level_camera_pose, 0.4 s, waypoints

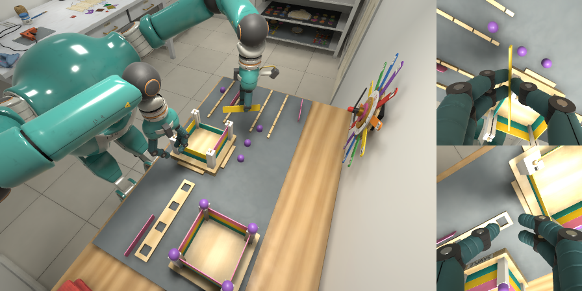R -141 495 374, 6 100 4, 78 -7 62, 22, tips 0 -20 146, 12 19 147, -12 19 146. L 76 485 535, 1 100 -2, -1 -2 -100, 0, tips 0 8 144, 12 -6 146, -12 -5 146. Camera 651, -2 79 61, 100 3 0
R465624343506600504578493562022t500500500i500500500m500500500 L519621384501600498499498400000t500500500i500500500m500500500

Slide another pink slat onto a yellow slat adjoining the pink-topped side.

R456628325507600501597492524022m500501500 L496624384503600506459507409000t500487493i500510495m500511495
